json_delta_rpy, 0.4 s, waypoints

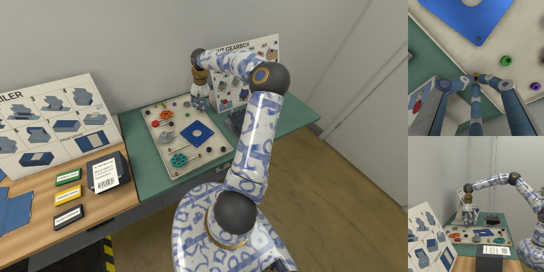R 566 -144 42, 2 0 -100, 91 42 2, 9, tips 0 -13 147, 11 6 147, -11 6 147. Base. Camera 7 118 613, 54 -27 -80, -45 -89 0

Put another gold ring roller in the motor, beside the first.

{"arm": {"position": {"x": -0.6, "y": 0.4, "z": -5.0}, "rotation": {"roll": -0.2, "pitch": 1.2, "yaw": 5.4}, "thumb": {"thumb_x": 0.0, "thumb_y": -0.2, "thumb_z": 0.4}, "index": {"index_x": -0.1, "index_y": 0.7, "index_z": 0.4}, "middle": {"middle_x": -0.2, "middle_y": 0.3, "middle_z": 0.2}}}
